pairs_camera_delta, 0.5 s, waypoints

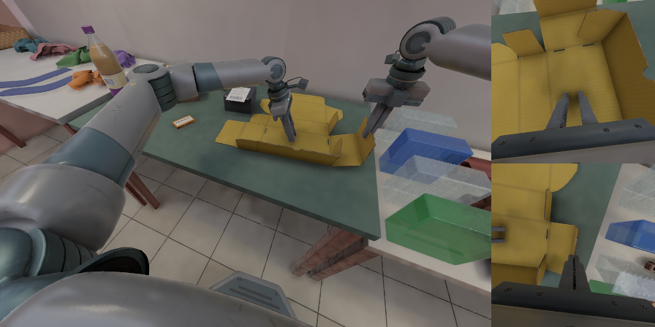R 401 -98 567, 4 66 75, 96 18 -21, 2. L 184 -110 684, 41 68 61, -30 73 -62, 24. Base. Head 17 49. Camera 465, 0 -65 -76

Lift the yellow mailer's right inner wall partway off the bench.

R: position x=-64 y=-47 z=-25 rotation rx=-1.8 ry=+5.1 rz=-4.3 grip=-2 | L: position x=+2 y=+14 z=+10 rotation rx=-0.5 ry=-0.2 rz=+0.1 grip=+1 | base forward=+0 left=+0 turn_left=+0.0
